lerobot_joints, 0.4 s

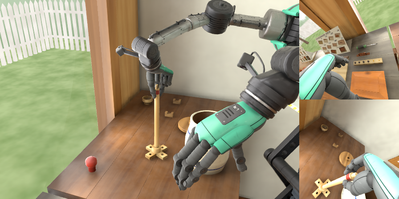R joints 104 19 -117 57 101 -113 160, 533 -232 266, -1 -1 -100, -62 -78 1, 12, tips 16 33 124, 23 59 124, 6 61 125, -10 43 56, -22 41 51. L joints 47 41 -18 105 42 -97 24, 539 280 340, 0 0 -100, -100 0 0, 96, tips 15 12 123, 21 -106 124, 4 -106 125, -12 -107 122, -28 -104 102. Torso joints 348. Base. Camera 710 626 652, -16 -89 -42, -98 18 -1
{"right_j1.pos": 104.4, "right_j2.pos": 19.2, "right_j3.pos": -117.2, "right_j4.pos": 57.4, "right_j5.pos": 100.5, "right_j6.pos": -113.3, "right_j7.pos": 160.2, "right_grip.pos": 12, "right_thumb_x.pos": 15.5, "right_thumb_y.pos": 32.8, "right_thumb_z.pos": 123.9, "right_index_x.pos": 23.4, "right_index_y.pos": 58.5, "right_index_z.pos": 124.5, "right_middle_x.pos": 6.0, "right_middle_y.pos": 60.9, "right_middle_z.pos": 125.2, "right_ring_x.pos": -10.0, "right_ring_y.pos": 43.1, "right_ring_z.pos": 55.9, "right_little_x.pos": -21.8, "right_little_y.pos": 41.4, "right_little_z.pos": 51.1, "left_j1.pos": 47.4, "left_j2.pos": 41.5, "left_j3.pos": -18.1, "left_j4.pos": 105.0, "left_j5.pos": 42.3, "left_j6.pos": -97.4, "left_j7.pos": 23.6, "left_grip.pos": 100, "left_thumb_x.pos": 15.1, "left_thumb_y.pos": 12.0, "left_thumb_z.pos": 123.1, "left_index_x.pos": 21.1, "left_index_y.pos": -105.7, "left_index_z.pos": 124.2, "left_middle_x.pos": 4.0, "left_middle_y.pos": -106.2, "left_middle_z.pos": 125.3, "left_ring_x.pos": -12.5, "left_ring_y.pos": -106.9, "left_ring_z.pos": 121.5, "left_little_x.pos": -28.1, "left_little_y.pos": -104.4, "left_little_z.pos": 102.2, "t1.pos": 347.6, "forward.pos": 0.0, "left.pos": 0.0, "turn_left.pos": 0.0}

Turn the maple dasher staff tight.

{"right_j1.pos": 108.4, "right_j2.pos": 24.2, "right_j3.pos": -118.7, "right_j4.pos": 71.9, "right_j5.pos": 92.0, "right_j6.pos": -106.9, "right_j7.pos": 147.9, "right_grip.pos": 29, "right_thumb_x.pos": 15.5, "right_thumb_y.pos": 24.6, "right_thumb_z.pos": 123.9, "right_index_x.pos": 23.4, "right_index_y.pos": 68.0, "right_index_z.pos": 125.0, "right_middle_x.pos": 5.8, "right_middle_y.pos": 69.6, "right_middle_z.pos": 125.2, "right_ring_x.pos": -10.0, "right_ring_y.pos": 41.1, "right_ring_z.pos": 58.4, "right_little_x.pos": -21.8, "right_little_y.pos": 40.4, "right_little_z.pos": 53.6, "left_j1.pos": 47.5, "left_j2.pos": 41.5, "left_j3.pos": -18.1, "left_j4.pos": 105.1, "left_j5.pos": 42.4, "left_j6.pos": -97.6, "left_j7.pos": 23.7, "left_grip.pos": 100, "left_thumb_x.pos": 15.1, "left_thumb_y.pos": 12.0, "left_thumb_z.pos": 123.1, "left_index_x.pos": 21.1, "left_index_y.pos": -105.7, "left_index_z.pos": 124.2, "left_middle_x.pos": 4.0, "left_middle_y.pos": -106.2, "left_middle_z.pos": 125.3, "left_ring_x.pos": -12.5, "left_ring_y.pos": -106.9, "left_ring_z.pos": 121.5, "left_little_x.pos": -28.1, "left_little_y.pos": -104.4, "left_little_z.pos": 102.2, "t1.pos": 346.9, "forward.pos": 0.1, "left.pos": 0.2, "turn_left.pos": 0.0}
